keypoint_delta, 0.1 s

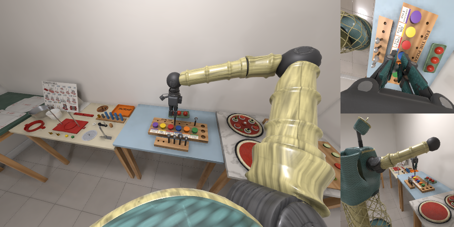R 20 501 576, -1 100 0, 19 0 98, 13. Base. Head -24 41. Camera 741, 0 66 75, 100 0 0

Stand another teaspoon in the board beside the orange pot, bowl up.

R534522530502501507500501495 B500500500 E500500
